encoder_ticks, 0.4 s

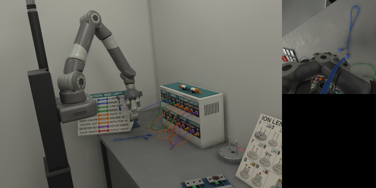R joints -42 31 -23 130 -27 40 -43, 410 27 160, -8 -42 -91, 35 84 -42, 0, tips 0 -12 172, 30 -48 55, 0 0 182, -30 -50 54. Torso joints 961. Base. Camera -117 -1414 689, 36 90 -25, 91 -39 -11
1573,2405,1787,3531,1737,2508,1557,0,0,-12,172,30,-48,55,0,0,182,-30,-50,54,961,0,0,2048

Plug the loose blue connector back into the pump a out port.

1670,2330,1833,3627,1787,2301,1509,0,0,5,166,30,-15,28,0,-13,26,-30,-12,25,961,0,0,2048
